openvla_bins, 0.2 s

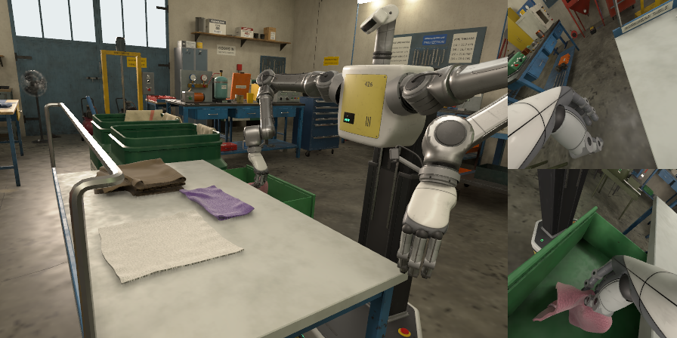R 15 68 1566, -23 83 52, 50 55 -67, 0, tips 18 45 134, 32 57 134, 5 62 135, -11 56 131. L 294 169 622, 5 91 40, 53 -37 76, 31, tips 15 -27 134, 25 -74 136, 7 -75 136, -11 -75 132. Base. Camera 1236, 4 -96 -26

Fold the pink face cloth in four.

128 128 128 128 128 128 0 128 129 128 129 130 129 128 128 128 128 128 128 128 128 128 128 128 128 76 128 128 128 128 128 128 128 128 128 128 128 128 128 128 128
